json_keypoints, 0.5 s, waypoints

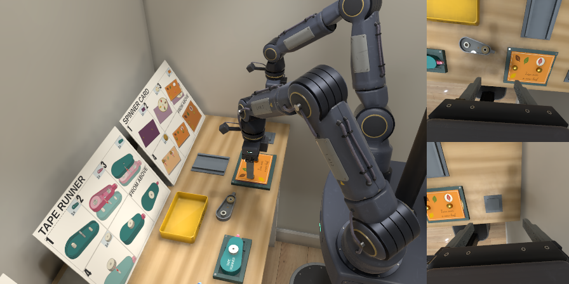R 382 -402 152, 0 -1 -100, 0 -100 1, 110. L 401 -77 131, 0 0 -100, 0 -100 0, 73. Base. Camera 257 795 955, 23 -74 -63, -97 -25 -5
{"right": {"points": [382.4, -400.9, 271.6, 381.8, -336.8, 151.2, 382.1, -466.7, 152.1]}, "left": {"points": [401.2, -76.2, 250.6, 401.3, -123.3, 130.7, 401.0, -30.0, 130.4]}, "base": [0.0, 0.0, 0.000]}

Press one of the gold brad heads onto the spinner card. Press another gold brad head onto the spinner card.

{"right": {"points": [382.5, -400.9, 271.5, 382.0, -337.0, 150.9, 382.1, -466.9, 152.0]}, "left": {"points": [402.2, -77.1, 251.1, 402.1, -141.3, 130.7, 401.7, -11.7, 131.4]}, "base": [0.0, -0.1, 0.000]}
